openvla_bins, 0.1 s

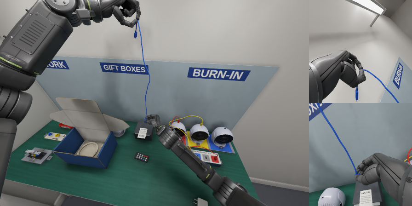R -46 98 611, -83 6 56, 43 -59 69, 2, tips 13 31 104, 20 46 105, 5 45 106, -8 35 47, -18 35 43. L -55 -279 351, 74 29 61, -53 81 25, 0, tips 15 -33 91, 17 -44 92, 5 -38 55, -8 -35 48, -18 -35 44. Base. Camera 1461, 0 -78 -63

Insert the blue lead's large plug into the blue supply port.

128 128 129 128 128 128 0 128 128 128 128 128 128 128 128 128 128 128 128 128 128 128 128 128 129 128 128 128 0 128 128 128 128 128 128 128 128 128 128 128 128 128 128 128 128 128 128
